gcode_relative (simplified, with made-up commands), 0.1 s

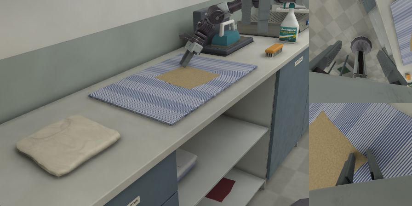R 591 -588 900, 58 8 -81, 13 -99 0, 31. L 501 151 1251, 0 0 -100, 0 -100 0, 104. Camera 791 921 1423, -2 -90 -43, -99 7 -8

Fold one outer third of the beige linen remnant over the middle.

T1 G91 G1 X0.1 Y0.0 Z0.0 A0.0 B0.0 C0.0 S32.1
T2 G91 G1 X0.4 Y-0.3 Z-0.1
